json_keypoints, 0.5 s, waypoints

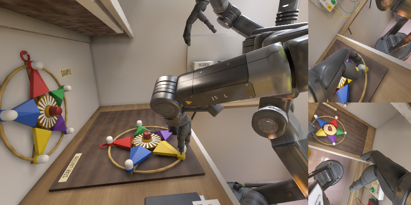R 269 155 1271, -33 -24 -91, 78 48 -40, 96, tips 15 -12 123, 21 106 124, 4 106 125, -13 107 122, -28 104 102. L 127 478 924, 0 0 -100, -40 92 0, 16, tips 15 -31 124, 24 -62 125, 6 -63 125, -10 -43 56, -22 -42 51. Base. Camera -117 823 1211, 69 -65 -31, -69 -72 -4
{"right": {"points": [308.0, 183.7, 1381.1, 223.7, 127.1, 1294.8, 313.9, 183.0, 1248.0], "thumb": [15.0, -12.0, 123.1], "index": [21.1, 105.6, 124.2], "middle": [4.0, 106.3, 125.3], "ring": [-12.5, 106.7, 121.6], "little": [-28.1, 104.4, 102.2]}, "left": {"points": [126.6, 478.3, 1043.7, 119.7, 494.4, 923.7, 134.1, 461.2, 923.8], "thumb": [14.8, -31.2, 124.3], "index": [23.8, -61.5, 125.2], "middle": [5.8, -63.1, 125.4], "ring": [-10.3, -43.2, 55.8], "little": [-22.0, -41.8, 50.6]}, "base": [0.0, 0.0, 0.000]}

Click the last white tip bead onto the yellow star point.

{"right": {"points": [308.1, 183.5, 1381.2, 223.7, 126.9, 1294.9, 314.0, 182.8, 1248.0]}, "left": {"points": [128.7, 478.1, 1042.8, 124.6, 487.6, 922.7, 133.3, 467.7, 922.8], "thumb": [15.4, -47.0, 119.4], "index": [22.6, -54.3, 123.0], "middle": [5.7, -55.8, 122.5], "ring": [-10.8, -43.6, 55.4], "little": [-21.3, -40.9, 51.3]}}
